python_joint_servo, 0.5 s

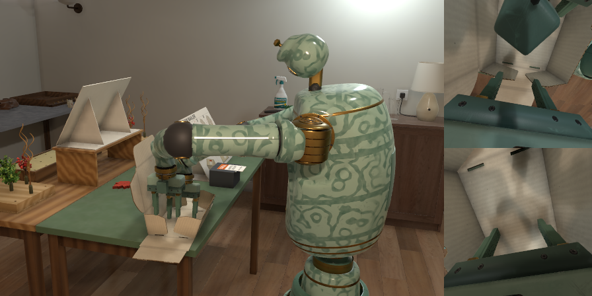R joints 78 16 -87 78 100 -86 -6, 522 -20 16, -1 20 -98, 100 4 0, 80. L joints 103 25 -110 90 118 -85 2, 518 116 90, -2 1 -100, -100 -5 2, 61. Torso joints 268. Base. Camera 2 1325 646, 26 -93 -25, -96 -27 2
right.servo_j([1.358, 0.279, -1.518, 1.353, 1.750, -1.502, -0.109])
right.gripper.move(0.080)
left.servo_j([1.797, 0.435, -1.918, 1.570, 2.063, -1.492, 0.028])
left.gripper.move(0.061)
torso.move(0.268)
base.move(0.000, 0.000, 0.000)

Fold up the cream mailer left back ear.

right.servo_j([1.347, 0.273, -1.521, 1.337, 1.736, -1.489, -0.115])
left.servo_j([1.774, 0.442, -1.925, 1.584, 1.971, -1.443, 0.041])
left.gripper.move(0.052)
torso.move(0.267)
